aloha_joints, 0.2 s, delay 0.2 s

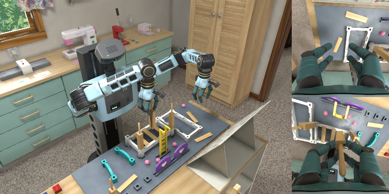R joints 132 15 -94 72 -53 109 -42, 429 -44 267, 1 -1 -100, 24 -97 1, 15, tips 19 -15 130, 19 15 131, -19 7 131, -19 -3 131. L joints 133 49 -111 81 -64 107 -57, 485 297 201, 0 0 -100, 3 -100 0, 39, tips 19 28 131, 19 -27 131, -19 -27 131, -19 27 131. Torso joints 445. Base. Camera 1069 -591 923, -63 53 -57, 66 75 -4
[2.326, 0.848, -1.931, 1.420, -1.126, 1.863, -0.995, 0.35, 0.019, 0.028, 0.131, 0.019, -0.027, 0.131, -0.019, -0.027, 0.131, -0.019, 0.027, 0.131, 2.310, 0.266, -1.637, 1.259, -0.925, 1.901, -0.737, 0.13, 0.019, -0.015, 0.130, 0.019, 0.015, 0.131, -0.019, 0.007, 0.131, -0.019, -0.003, 0.131, 0.445, 0.000, 0.000, 0.000]

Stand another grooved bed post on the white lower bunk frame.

[2.326, 0.848, -1.931, 1.420, -1.126, 1.862, -0.995, 0.35, 0.019, 0.027, 0.131, 0.019, -0.028, 0.131, -0.019, -0.028, 0.131, -0.019, 0.027, 0.131, 2.233, 0.114, -1.475, 1.377, -0.943, 1.835, -1.277, 0.00, 0.019, 0.003, 0.121, 0.019, -0.015, 0.114, -0.019, -0.022, 0.112, -0.019, 0.026, 0.110, 0.445, 0.000, 0.000, 0.000]
